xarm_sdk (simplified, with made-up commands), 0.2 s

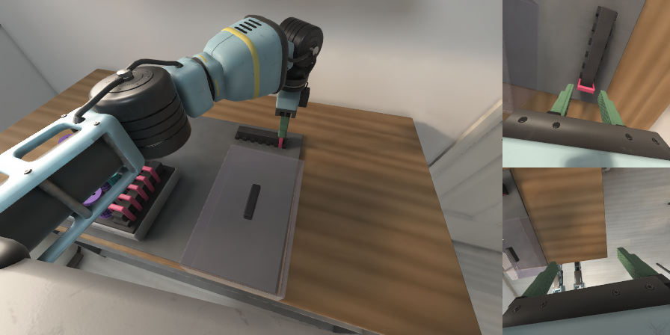R 411 -282 1083, 0 0 -100, 0 -100 0, 110. L 652 14 855, 0 0 -100, 100 -2 0, 46. Base. Head 11 52. Camera 211 15 1227, 60 12 -79, 20 -98 0
right.set_servo_cartesian([411.5, -281.6, 1083.2, 180.0, 0.0, 0.0])
right.set_gripper_position(850)
left.set_servo_cartesian([652.3, 14.1, 855.4, -179.8, -0.3, 88.6])
left.set_gripper_position(357)
base.move(0.0, 0.0, 0.0)
head.move(11.5, 52.1)

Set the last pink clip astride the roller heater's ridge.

right.set_servo_cartesian([411.4, -281.8, 1083.3, 180.0, 0.0, 0.0])
left.set_servo_cartesian([652.3, 14.2, 839.4, -179.9, -0.1, 88.8])
